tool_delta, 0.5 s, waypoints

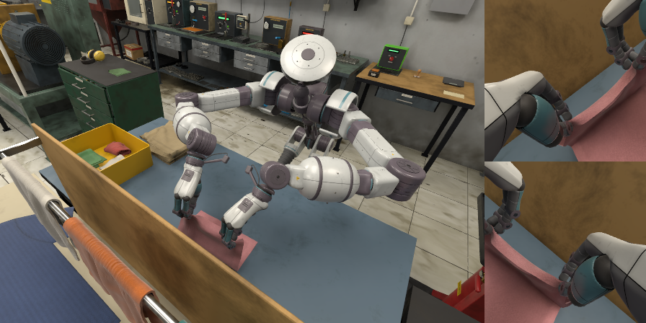R -153 697 600, -4 99 -12, -39 -12 -91, 0, tips 23 53 151, 29 73 155, 6 68 152. L 6 700 498, -11 99 -10, 70 15 70, 0, tips 23 -51 151, 30 -72 154, 6 -70 154. Base. Camera 825, 3 61 79, 100 -5 0

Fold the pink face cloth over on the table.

R504469512t501521491i500480492m501495498 L506531511t501479491i499518493m501507497 B500500500
